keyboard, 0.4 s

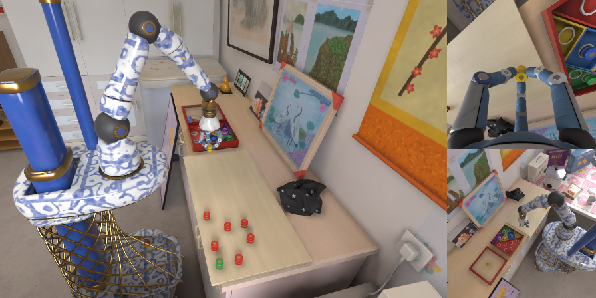R -38 637 960, 1 100 -3, 71 1 70, 19, tips 0 -18 146, 15 9 147, -15 8 146. Base. Camera 723, 2 56 83, 100 -4 0

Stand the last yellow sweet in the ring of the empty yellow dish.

> a28 f7 w84 k1 x15
